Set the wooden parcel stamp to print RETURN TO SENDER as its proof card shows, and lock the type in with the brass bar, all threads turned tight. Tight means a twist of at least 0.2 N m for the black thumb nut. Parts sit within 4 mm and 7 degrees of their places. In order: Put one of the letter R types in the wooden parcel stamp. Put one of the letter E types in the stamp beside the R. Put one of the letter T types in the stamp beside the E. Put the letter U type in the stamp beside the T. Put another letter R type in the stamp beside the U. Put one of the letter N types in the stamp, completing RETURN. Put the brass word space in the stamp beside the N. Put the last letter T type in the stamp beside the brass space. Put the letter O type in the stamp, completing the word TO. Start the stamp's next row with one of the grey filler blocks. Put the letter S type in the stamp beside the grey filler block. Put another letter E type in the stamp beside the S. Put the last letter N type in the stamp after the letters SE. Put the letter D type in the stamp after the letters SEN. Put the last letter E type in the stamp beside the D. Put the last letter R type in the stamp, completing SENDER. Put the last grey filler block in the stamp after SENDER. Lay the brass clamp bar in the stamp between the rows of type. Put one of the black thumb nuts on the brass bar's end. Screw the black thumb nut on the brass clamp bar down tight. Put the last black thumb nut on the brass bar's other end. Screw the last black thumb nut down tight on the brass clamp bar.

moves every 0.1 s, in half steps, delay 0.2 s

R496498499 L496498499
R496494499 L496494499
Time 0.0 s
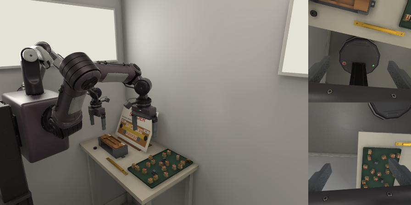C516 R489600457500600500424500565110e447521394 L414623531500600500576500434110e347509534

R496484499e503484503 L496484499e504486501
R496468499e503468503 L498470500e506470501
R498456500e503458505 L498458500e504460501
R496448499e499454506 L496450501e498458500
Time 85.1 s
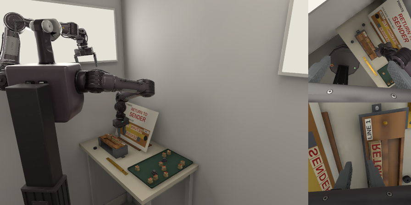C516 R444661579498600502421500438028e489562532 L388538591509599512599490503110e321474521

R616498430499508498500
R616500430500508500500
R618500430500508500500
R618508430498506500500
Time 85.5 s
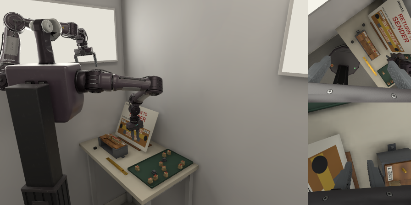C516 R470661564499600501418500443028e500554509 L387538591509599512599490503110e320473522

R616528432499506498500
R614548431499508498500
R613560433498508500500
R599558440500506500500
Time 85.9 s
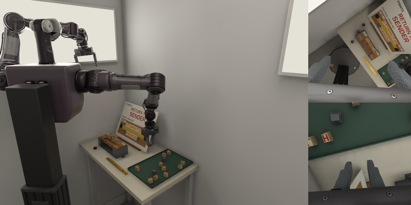C516 R500667547500600500415500448028e502548491 L388538591509599512599490503110e320474522

R566540458500504498500
R534520478
R510506492
hold
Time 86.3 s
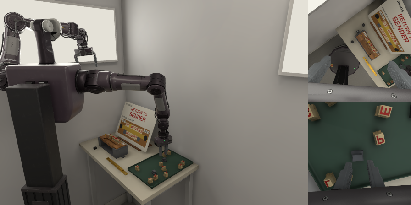C516 R516677538500600500413500451028e502549492 L388538591509599512599490503110e320474522

hold
hold
R498506500
R498516500
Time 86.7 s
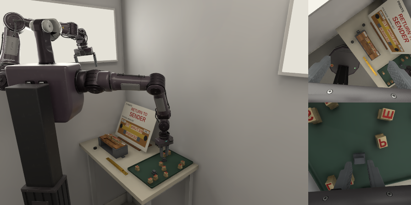C516 R516677537500600500413500451028e502549492 L387538591509599512599490503110e320474522

R497522497
R497520497
R498514500
R499508498500502500486
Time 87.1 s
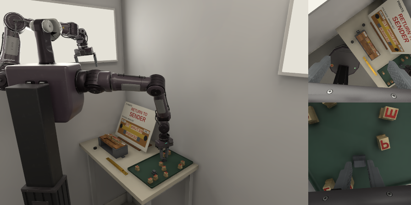C516 R516681537500600500413500451028e502551494 L388538591509599512599490503110e320474522

hold
R498500500
hold
hold
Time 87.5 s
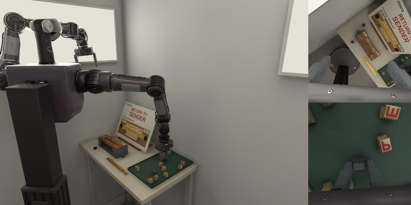C516 R516683537500600500413500452028e502552495 L388538591509599512599490503110e320474522

R499498498500498500492
R499494498
R499484498
R496468499
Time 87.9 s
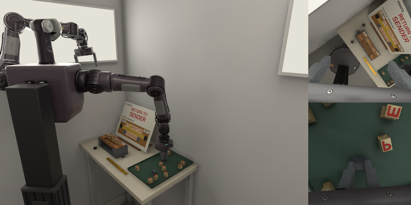C516 R516683537500600500413500451019e502552496 L388538591509599512599490503110e320474522

R485438502
R468412506
R432404516500496500500
R398414529500492500500
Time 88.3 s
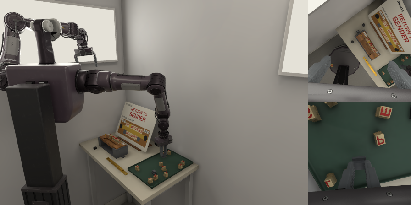C516 R513671539500600500413500451019e502546488 L388538591509599512599490503110e320473522

R380444534500492500500
R373474539500492500500
R371492540500492500500
R371498538500490500500
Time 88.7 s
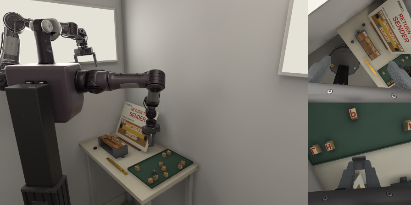C516 R492658545500600501416501446019e502543485 L387538591509599512599490503110e320474522

R372498536500490502500e496538582
R372498536500492502500
R375496537500492500500
R374500535500492500500
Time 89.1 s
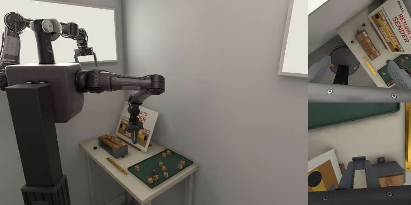C516 R460658555500600500420500440019e501553504 L388538591509599512599490503110e321474522

R376500535500492500500
R385500532500492500500e448534603
R419500521500494500500
R454500511500496500500
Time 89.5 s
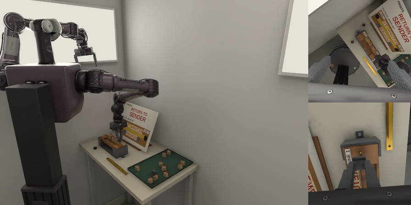C516 R436658562500600500423500436019e495560522 L387538591509599512599490503110e321474522

R481500503
hold
R499498498
hold
